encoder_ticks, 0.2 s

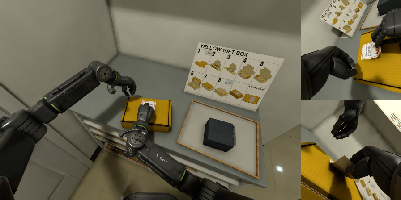R joints 12 -1 -55 91 -70 -70 72, 510 21 875, 68 -24 -70, 70 -7 71, 0, tips 12 36 102, 20 42 105, 5 43 104, -8 36 47, -18 35 43. L joints 54 34 -58 85 72 -61 -20, 577 104 913, 0 0 -100, -53 85 0, 7, tips 13 -30 104, 18 -49 105, 3 -49 105, -11 -50 102, -23 -51 92. Torso joints 756. Base. Camera 130 2 1420, 63 0 -78, 0 -100 0
2179,2036,1428,3078,1247,1248,2869,0,12,36,102,20,42,105,5,43,104,-8,36,47,-18,35,43,2665,2438,1391,3017,2863,1353,1824,7,13,-30,104,18,-49,105,3,-49,105,-11,-50,102,-23,-51,92,756,0,0,2048

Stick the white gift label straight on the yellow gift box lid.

2179,2035,1428,3078,1247,1248,2869,0,18,69,80,14,21,91,3,21,87,-8,36,47,-18,35,43,2660,2385,1370,2991,2828,1370,1840,7,13,-29,104,18,-49,105,3,-50,105,-11,-51,102,-23,-51,92,756,0,0,2048
